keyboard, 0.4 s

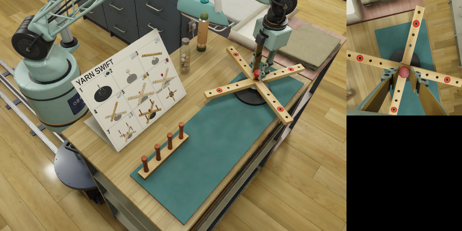R 384 841 911, 0 100 0, 46 0 -89, 39. Base. Camera 995, 0 79 62, 100 0 0

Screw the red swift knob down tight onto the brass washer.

> e35 x3
